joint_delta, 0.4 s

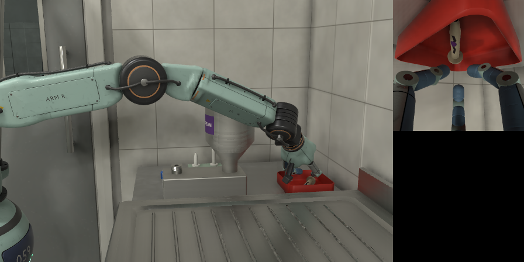R joints -11 65 42 53 39 -140, 769 289 60, 44 61 -66, -52 77 37, 30, tips 0 -23 146, 20 12 146, -19 11 147. Torso joints 278. Base. Camera 459 -824 412, 0 98 -21, 100 0 -1

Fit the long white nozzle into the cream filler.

R500487512499501501499t500500500i501501500m500500500 B500500500
